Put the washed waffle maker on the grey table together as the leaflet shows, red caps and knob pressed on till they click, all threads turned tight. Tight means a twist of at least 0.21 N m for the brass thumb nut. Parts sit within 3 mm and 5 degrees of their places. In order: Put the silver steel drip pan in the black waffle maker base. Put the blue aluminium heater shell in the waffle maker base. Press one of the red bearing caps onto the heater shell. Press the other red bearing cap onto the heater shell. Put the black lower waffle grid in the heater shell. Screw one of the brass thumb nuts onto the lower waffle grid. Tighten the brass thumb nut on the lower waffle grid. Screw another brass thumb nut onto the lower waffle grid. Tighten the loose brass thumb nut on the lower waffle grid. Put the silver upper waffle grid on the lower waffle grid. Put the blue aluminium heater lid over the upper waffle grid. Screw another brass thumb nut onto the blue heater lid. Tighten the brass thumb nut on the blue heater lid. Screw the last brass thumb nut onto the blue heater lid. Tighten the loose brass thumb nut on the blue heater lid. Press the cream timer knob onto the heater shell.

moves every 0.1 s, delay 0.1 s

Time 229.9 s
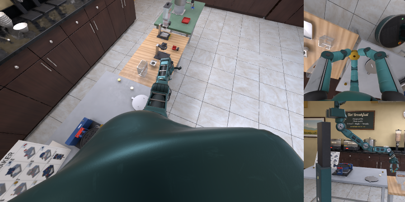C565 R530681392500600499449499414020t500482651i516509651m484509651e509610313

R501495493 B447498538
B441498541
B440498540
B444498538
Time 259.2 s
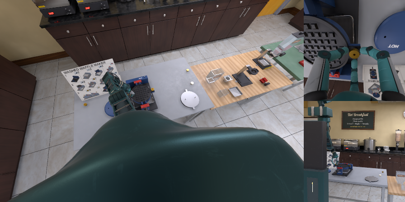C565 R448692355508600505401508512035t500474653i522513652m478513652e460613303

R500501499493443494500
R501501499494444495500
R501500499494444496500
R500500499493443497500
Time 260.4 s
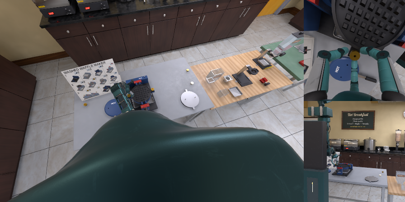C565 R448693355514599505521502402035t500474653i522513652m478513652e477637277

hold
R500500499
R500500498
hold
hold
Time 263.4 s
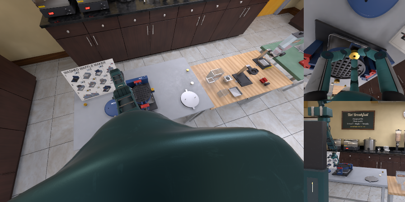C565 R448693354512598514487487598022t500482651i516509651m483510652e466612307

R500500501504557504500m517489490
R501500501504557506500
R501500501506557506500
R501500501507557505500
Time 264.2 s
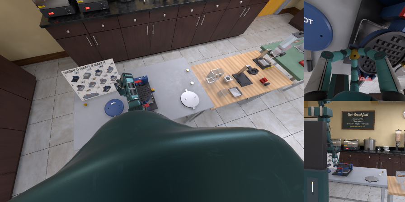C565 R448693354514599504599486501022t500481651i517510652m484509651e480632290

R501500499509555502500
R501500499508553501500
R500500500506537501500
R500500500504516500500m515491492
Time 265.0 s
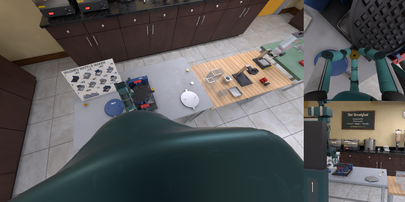C565 R448693354513599504558496419021t500481652i517510652m484509651e480638278

Rt500499500i501500500m500500501
R500500500500497499500t500499500m499500500
R501499500497479498500t500498500i501501500m499501500
R501498500494459498500t500498500i502501500m498501500
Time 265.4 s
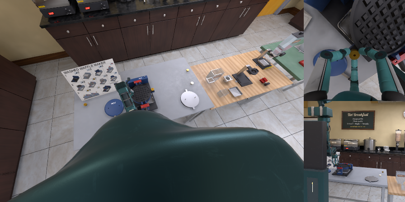C565 R448693354514599505563495422025t500479652i519511653m483510651e480638278

R501498501493448498500t500498500i503502500m497502500
R500499501493445498500t500498500i502501500m498501500
R500499501492445498500i502501500
R500499501492445497500m499501501
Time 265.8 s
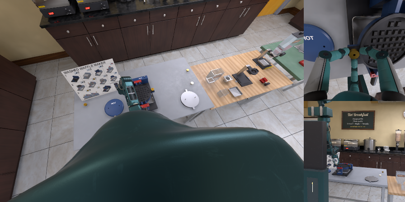C565 R448693354514599505598487486031t500476652i521512653m480511651e481634285

R500500501493445496500t500499500i501501500m498501501
R499500500493445495500t500499500m498501501
R499500499494445495500
R499499500495444495500t500499500m498501500
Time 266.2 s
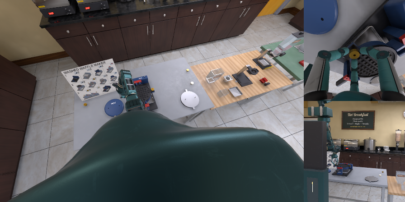C565 R448693354516599507576483562034t500475652i522513653m479512652e477625298

R500499499496444495500
R500499499496445495500
R500500499495445496500
R500499500495445497500
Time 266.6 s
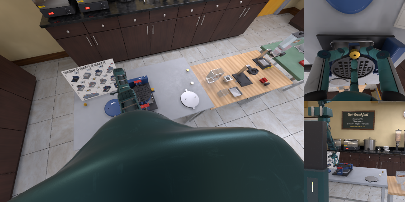C565 R448693354514598514506485599035t500474652i522513653m477513652e469615306

R500499500494445497500
R500500500492445497500
R500500500491445496500
R499500501491445495500
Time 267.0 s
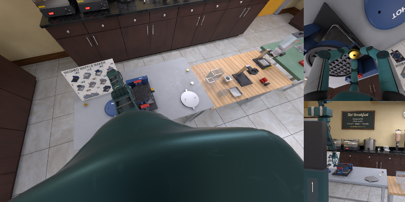C565 R448692354507599512432496573036t500474652i522513653m477513652e463610307

R499500500491445493500
R499500500492445493500
R499501500492445493500
R500501499493445493500
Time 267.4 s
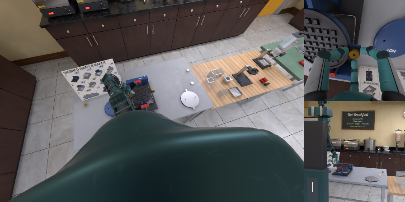C565 R448693354509599505400509501036t500474652i522513653m477513652e460615301

R500501499494445494500
R501502499495448496500
R501502500497465498500
R501501500499486499500
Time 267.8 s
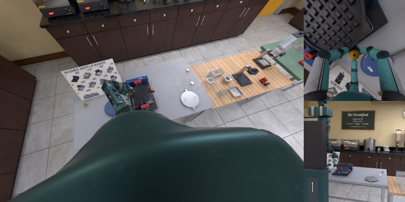C565 R448693354513599505429513431036t500474652i522513653m477513652e465628288

hold
R499501500
hold
hold
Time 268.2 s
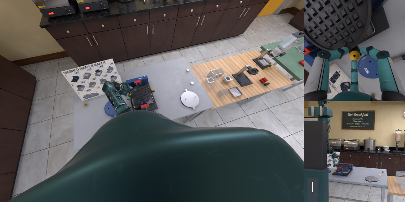C565 R448693354514599505433513427036t500474652i522513653m477513652e467630286

Rt500504500i495497500m504498500
hold
Rt500504500
Rt500504500i495497499m504498500
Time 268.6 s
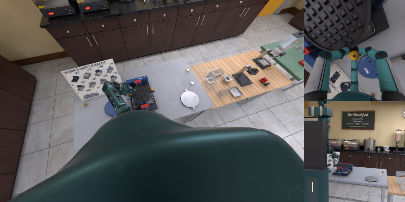C565 R448693354513599505432513427028t500477652i519511653m480512652e467630286

Rt500504501i495497500
R500500500500504500500t500499500i500500499m501499500
R500500500502521502500t500509496i487493493m511493494
R500501500505540503500t500518490i476486484m523487486
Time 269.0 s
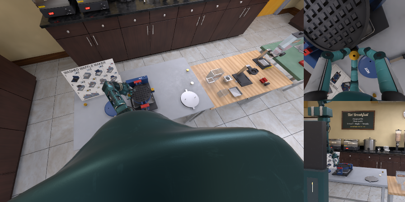C565 R448693354513599505428513431026t500479653i518510653m481511653e467630286

R500500501506550504500t500524487i472484481m528484481
R500500501506553505500t500520490i476486485m524486485
R500499501507553506500t500522488i473485482m526485482
R501499500507552507500t500524487i471483479m529483480
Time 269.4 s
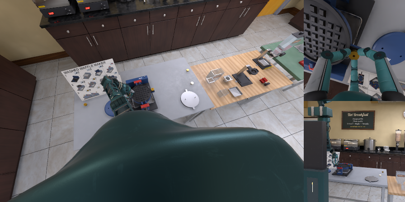C565 R448693354510599505401510497021t500481651i515509651m483510651e461619297

R501500500508552507500m529483479
R500500500509553506500t500523487
R500499500509553505500
R500499500509552504500
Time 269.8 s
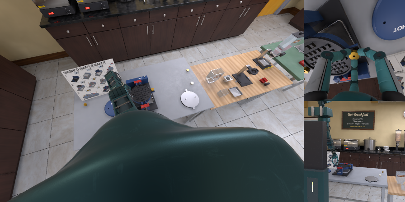C565 R448693354507599511426498567021t500482651i515509651m483510652e460609306

R500500500508553504500
R500500501507553503500
R500500501505553503500
R500500501504552503500t500521488i470483478m530482477
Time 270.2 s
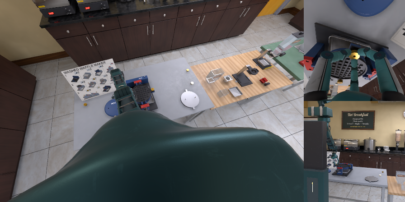C565 R448693354513598514494487599021t500482650i516509651m483510652e466611307

R500500501504546504500
R501500501504538503500
R501500501503535503500
R501500501503535504500
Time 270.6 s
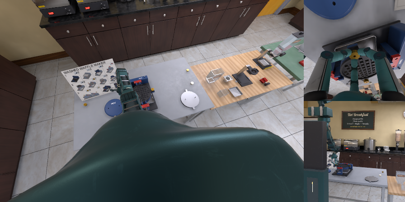C565 R448693354516598508554484583020t500483650i516509652m483510652e472617305

R501500500504534504500
R501500500505534503500
R501500500505534503500
R501500500505535503500t500520490i468483477m530483478
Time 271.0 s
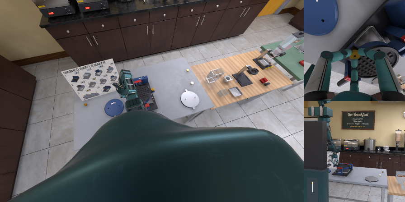C565 R448693354514599504587485547020t500483650i516509652m483510651e477624299

R501500500506535502500
R501500500506535501500
R501500500506535501500
R501500500506534501500
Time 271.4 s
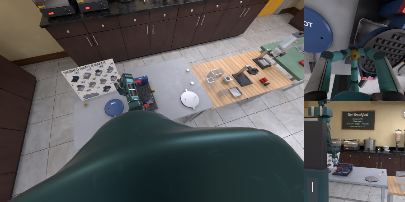C565 R448693354513599504599487499021t500482651i516510652m484510651e480631291

R500500500505526501500t500521489i468483477m530484479
R501500500504518500500i467482476m530484479
R502500499503513500500i467482476m531484478
R502500499502512500500i467482475m531484478
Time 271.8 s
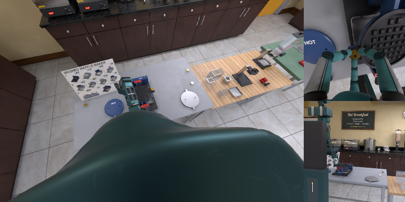C565 R448693354513599504593489466021t500483650i517510653m483510651e481635284

R501500499502512500500i467482475m530485479
R501500500503513500500i467482475m529485479
R501500500504521501500i467482475m529485479
R501500500504528501500i467483475m530485479
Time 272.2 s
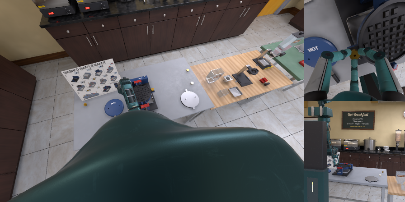C565 R448693354513599505585491449020t500482651i517510652m484509651e481636282

R500500500504527501500i467483475m529486479
R500500500503521500500t500522488i467483476m529486480
R500500500502513500500i467483476m529486480
R501500501501506500500i467482476m527487482
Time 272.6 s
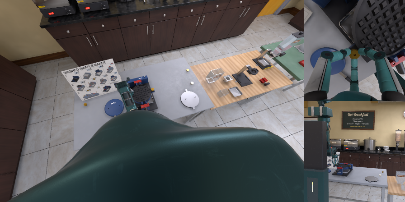C565 R448693354513599505564495423021t500481651i518510653m486508650e481637279

R501500501501503500500i466482475m526488483
R501500501501503500500i466481475m526488483
R501500501500503500500i466481475m526488483
R501500501500503500500m526489484
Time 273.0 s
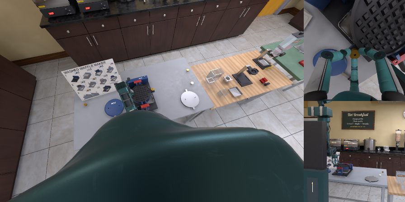C565 R448693354513599505561496420020t500481651i518510653m486508650e480638278

Rm526489484
Rm526489484
Rm526489483
Rm526489483
Rt501517491i474484482m520492488
Rt500506498i490494496m507497497
R501500501500501499500t500499500i501500500m500500501
Rt500499500m499500500
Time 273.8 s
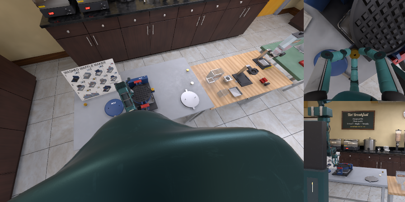C565 R448693354513599505559496419022t500480652i518510653m485509650e480638278

Rt500499500i502501500m499500500
Rt500498499m499501499
Rt500497499i503502499m498501499
hold
Rt500499500i502501500
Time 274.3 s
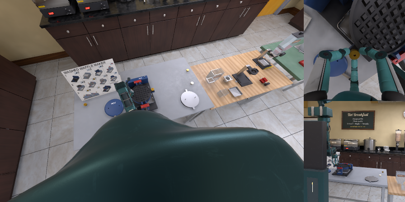C565 R448693354514599505558496419028t500477651i520512653m482510650e480637278

hold
Rt500500501i502501501m499500501
Rt500499501i501501500m498501502
Rt500498501m497502502
R500499500498489500500
R501498499495469499500m498501501
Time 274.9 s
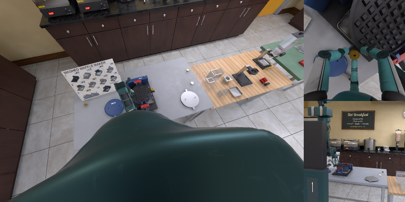C565 R448693354514599505560496420034t500475652i523513653m479512652e480637278

R501498500494453498500
R500499501493446498500
R500501501492445498500
R500502501492445498500
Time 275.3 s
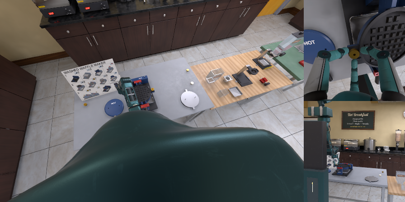C565 R448693354514599505596488476035t500474652i523513653m478513652e481635284

R499501501494455498500
R499500500496476499500
R500500499498493500500
hold
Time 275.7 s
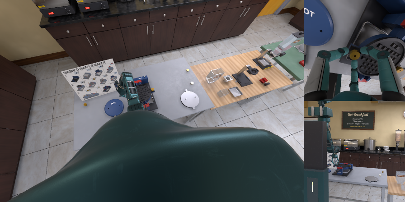C565 R448693354514599505595486527035t500474652i523513653m478513652e479629293

hold
hold
hold
R500501502
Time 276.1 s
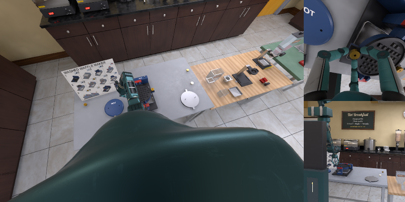C565 R448693354513599505595486527035t500474652i523513653m478513652e479629294

hold
hold
hold
Rt500504500i495497500m504498500
hold
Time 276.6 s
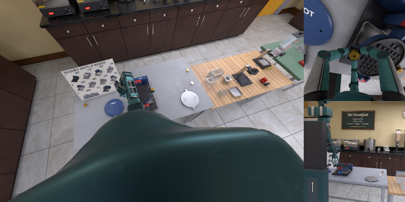C565 R448693354513599505595486527035t500474652i523513653m478513652e479628295

Rt500504500i495497500m504497500
Rt500504500i495497500m504497500
Rt500504500i495497500m501500500
Rt500501500i498499499m502499499
Rt500511495i485491492m515491492
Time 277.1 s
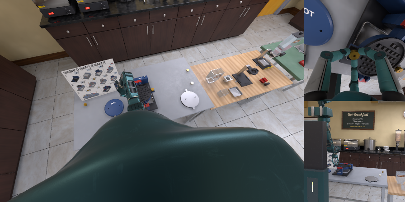C565 R448693354513599505595486527025t500479653i518510654m481511653e479628294

Rt500519490i475486483m526485484
Rt500520489i474485482m527484483
R500499500501503500500m526485483
R500499499502514500500t500521488i472484481m529483480
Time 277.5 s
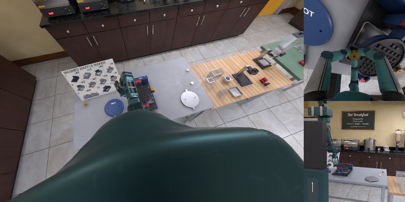C565 R448693354513599505595486527022t500481651i516509652m483510652e479628294

R500499499504527501500t500524486i470483477m532481476
R500499499505534502500t500526485i467481474m535480473
R500499499505536502500t500523487i469482477m532481476
R500499500505536502500t500524486i468482475
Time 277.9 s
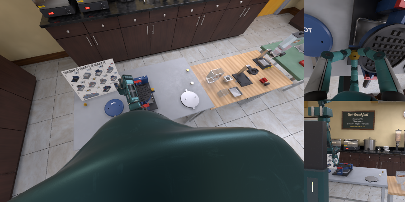C565 R448693354513599505598487488020t500482651i516509652m483510652e480632289

R500499500505534501500t500525486i466481474m534480474
R499500498504526501500t500525485i468482474m535480473
R499500498503518501500i468482475m536479472
R499500499503514501500
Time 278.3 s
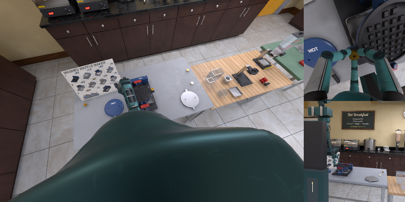C565 R448693354513599505585491448020t500482651i515509652m483510652e481636282

R499500500502512500500
R499500500502512500500
R499500500502512500500
R500500500502511500500i467482474m534480474
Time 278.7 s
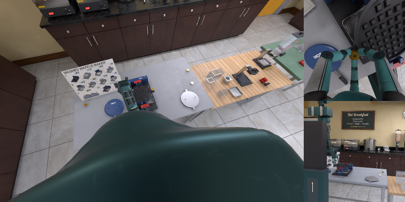C565 R448693354513599505575493435021t500482651i516509652m483510652e481637280

R500500500501509500500
R499500499501507500500
R499500499501506500500
R498500499501506500500i468483475m535480473
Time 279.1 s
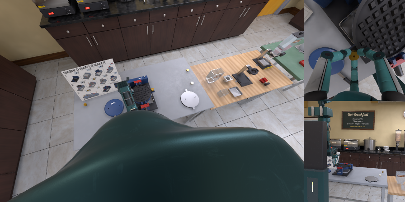C565 R448693354513599505568495427021t500482651i514508651m482510652e480637279

R498500499501507500500i469483475
R498500499501508500500i469484476
R498500499501507500500i469484476
R497499499501505500500i469484476m535479473
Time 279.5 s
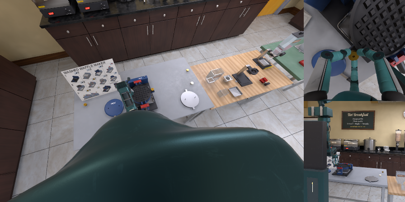C565 R448693354513599505561495421021t500481651i514508651m482510652e480637278

R497499500i469484476m535479473
Ri469484477m534479474
Ri469484477
R499500500500500500500i469484477m534479474
Ri469484477m534479474
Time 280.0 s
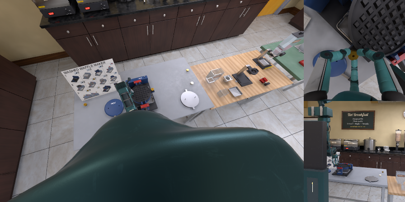C565 R448693354514599505559496419020t500480651i514508651m483510652e480638278

Ri470485477m533479474
Ri470485477m533479474
Rt499524487i474486481m529481478
R498500501t500510496i488494494m513491493
R497500501500501500500t500499500i500500501m500500501
R496500501t500499500i501500500m499500500
Rt500499500i501501500m499501500
